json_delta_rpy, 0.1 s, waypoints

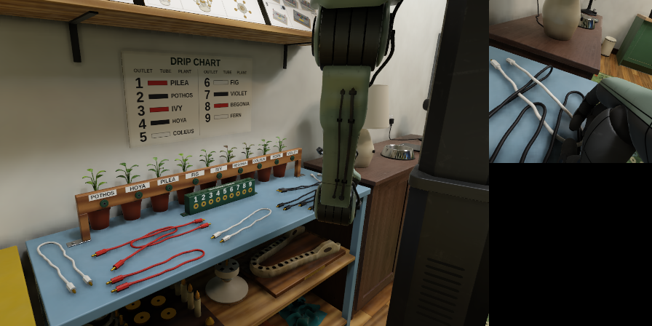R 274 -616 798, 32 -10 -94, -31 -95 0, 5, tips 23 38 128, 24 74 129, 8 52 88, -14 49 78. Base. Camera -109 573 1263, 56 -78 -28, -81 -59 1

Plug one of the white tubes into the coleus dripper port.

{"arm": {"position": {"x": 5.4, "y": -1.4, "z": -18.0}, "rotation": {"roll": -0.3, "pitch": 0.0, "yaw": -0.1}, "grip": 0.02, "thumb": {"thumb_x": -0.1, "thumb_y": -0.1, "thumb_z": 1.4}, "index": {"index_x": -0.3, "index_y": 0.2, "index_z": 1.5}, "middle": {"middle_x": 0.0, "middle_y": 0.3, "middle_z": 1.3}, "ring": {"ring_x": 0.0, "ring_y": 0.1, "ring_z": 1.7}}, "base": {"forward": 0.4, "left": 0.0, "turn_left": 0.0}}
